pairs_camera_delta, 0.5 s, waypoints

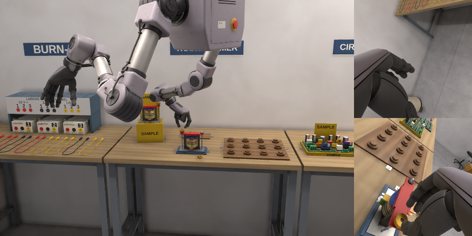R 31 41 1942, 1 97 26, 97 5 -25, 23, tips 15 27 124, 22 66 125, 5 66 125, -12 42 56, -28 40 51. L -413 -53 1275, -3 100 -7, 79 -2 -61, 96, tips 15 12 123, 26 -105 124, 5 -106 125, -16 -106 122, -40 -102 103. Base. Camera 686, -2 -97 -26

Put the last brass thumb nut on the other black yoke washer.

R: position x=+39 y=+15 z=-49 rotation rx=-0.6 ry=-45.1 rz=-12.2 grip=+20 thumb thumb_x=+0 thumb_y=-10 thumb_z=+0 index index_x=+1 index_y=+10 index_z=+0 middle middle_x=+0 middle_y=+10 middle_z=+0 ring ring_x=+0 ring_y=-3 ring_z=+10 little little_x=+0 little_y=-2 little_z=+8 | L: position x=+0 y=+0 z=+0 rotation rx=+0.3 ry=+0.1 rz=+0.0 | base forward=+0 left=+0 turn_left=+0.0
